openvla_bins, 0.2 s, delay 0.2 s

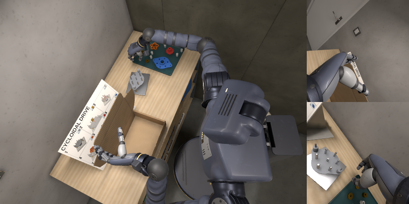R -106 -269 1304, 10 40 91, -99 5 9, 16, tips 15 26 124, 14 71 124, 6 43 74, -10 40 66, -21 39 60. L -170 141 780, -50 -74 44, 78 -61 -13, 96, tips 15 12 123, 21 -106 124, 4 -106 125, -13 -107 122, -28 -104 102. Base. Camera 1198, -11 -39 -91

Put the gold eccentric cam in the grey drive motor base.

130 121 135 131 140 155 44 128 128 128 128 128 128 128 128 128 128 128 128 128 128 128 128 128 128 128 128 128 255 128 128 128 128 128 128 128 128 128 128 128 128 128 128 128 128 128 128
